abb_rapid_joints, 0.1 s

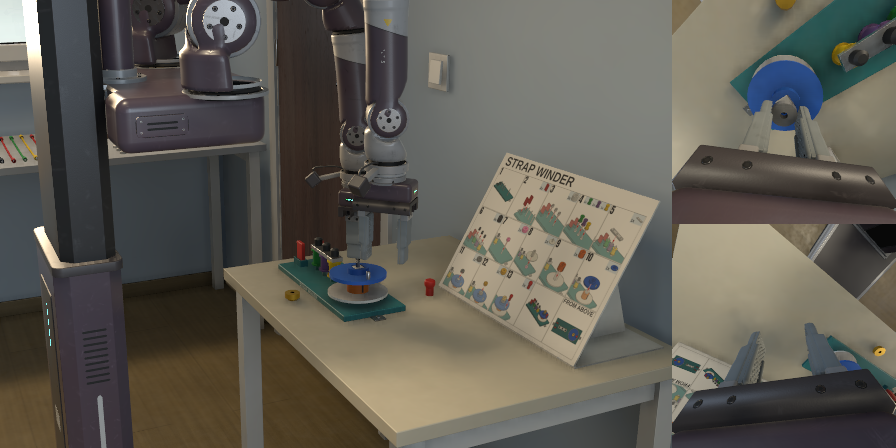R joints 16 17 72 89 8 2 -69, 299 -256 170, -1 1 -100, -71 71 1, 51. L joints -35 70 11 94 2 6 -12, 366 -23 99, -1 0 -100, 70 71 0, 31. Torso joints 853. Base. Camera -356 -1497 629, 40 87 -28, 91 -42 0
T_ROB_R: MoveAbsJ [15.9,17.3,71.9,89.3,7.8,1.8,-68.7], vmax, fine, tool0;
T_ROB_R: g_MoveTo 51.0;
T_ROB_L: MoveAbsJ [-34.7,69.9,11.0,93.7,1.7,5.6,-11.6], vmax, fine, tool0;
T_ROB_L: g_MoveTo 30.7;
Set_torso [853.1];
Set_base [0.0,0.0,0.0];

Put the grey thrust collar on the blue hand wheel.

T_ROB_L: MoveAbsJ [-34.8,70.7,11.1,92.9,1.7,5.4,-11.5], vmax, fine, tool0;
T_ROB_L: g_MoveTo 0.0;
